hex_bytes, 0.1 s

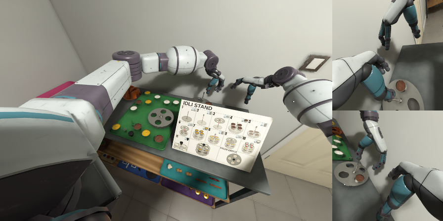R 501 435 625, -6 98 21, -27 -21 94, 119, tips 21 -14 152, 30 130 154, 6 130 154. L 342 452 693, -6 100 2, -90 -5 -44, 66, tips 22 -15 153, 34 -101 154, 9 -101 154. Base. Head 42 43. Camera 630, 0 69 73, 100 0 0

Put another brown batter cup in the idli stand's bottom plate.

8008008008008008000008008008008008008008008008007878C87B17FF8197DE71E800800800800800800800800800800800800800800
